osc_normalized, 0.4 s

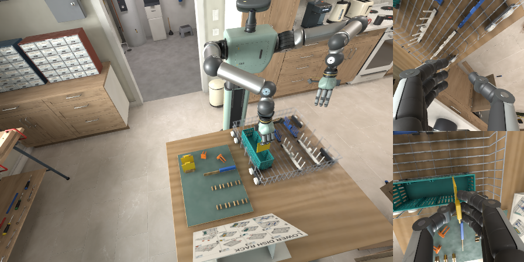R 641 -26 221, 11 13 -99, 98 14 12, 3, tips 0 -12 145, 23 6 147, 0 9 147, -23 7 146. L 471 343 300, 28 1 -96, -73 64 -21, 35, tips 0 27 145, 23 -26 146, 0 -26 146, -23 -26 147. Base. Camera 1220 -366 1014, -66 -3 -75, 6 99 -10

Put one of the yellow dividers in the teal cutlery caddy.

[0.000, 0.025, -0.041, -0.139, -0.024, 0.003, 1.00, 0.000, 0.000, 0.000, 0.000, 0.000, 0.000, 0.000, -0.007, -0.007, 0.000, 0.000, 0.000, 0.000, 0.000, 0.000, 0.000, 0.000, 0.000, 0.43, 0.000, 0.000, 0.000, 0.000, 0.000, 0.000, 0.000, 0.000, 0.000, 0.000, 0.000, 0.000, 0.000, 0.000, 0.000]
